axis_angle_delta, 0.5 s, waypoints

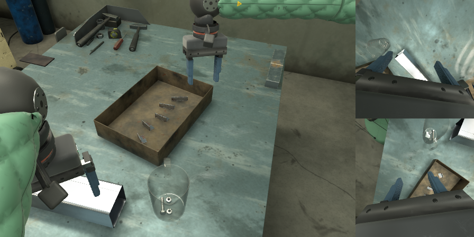R 752 223 345, -21 8 -97, 21 98 4, 66. L 488 649 408, 0 0 -100, 0 100 0, 110. Camera 195 580 828, 64 -32 -70, -44 -90 1

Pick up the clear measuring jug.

right position: -2.3 12.4 -12.6; rotation: 0.13 0.74 -0.65 13.0
left position: 0.0 0.0 0.0; rotation: -0.81 -0.11 -0.58 0.1
